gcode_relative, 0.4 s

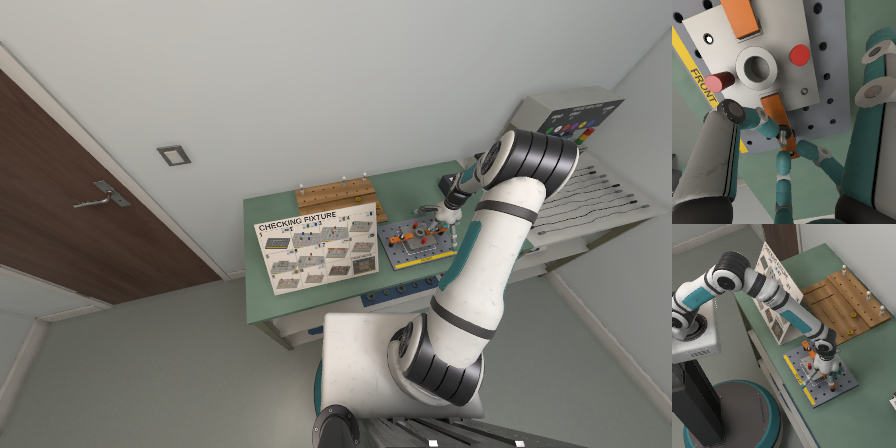R 564 -244 81, 1 0 -100, 56 -83 1, 30, tips 0 -23 132, 112 -36 130, 14 19 132, -14 18 132, -112 -36 130. Base. Camera 16 185 861, 59 0 -81, 0 -100 0

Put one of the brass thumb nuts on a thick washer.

G91 G1 X38.6 Y36.8 Z33.8 A0.0 B0.0 C0.0 S29.9
